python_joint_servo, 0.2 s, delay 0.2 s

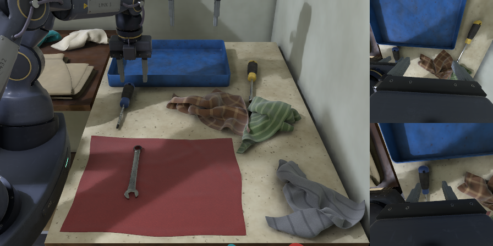R joints -73 74 -24 50 14 77 145, 327 311 71, 0 0 -100, 100 1 0, 54. L joints 14 23 8 67 -23 87 -97, 499 379 214, 0 0 -100, 100 0 0, 110. Torso joints 400. Base. Camera 483 -653 611, -1 81 -59, 100 1 0
right.servo_j([-1.267, 1.283, -0.419, 0.877, 0.247, 1.339, 2.537])
right.gripper.move(0.054)
left.servo_j([0.252, 0.401, 0.131, 1.171, -0.398, 1.527, -1.699])
left.gripper.move(0.110)
torso.move(0.400)
base.move(0.000, 0.000, 0.000)

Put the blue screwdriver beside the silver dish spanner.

right.servo_j([-1.266, 1.294, -0.417, 0.871, 0.249, 1.336, 2.543])
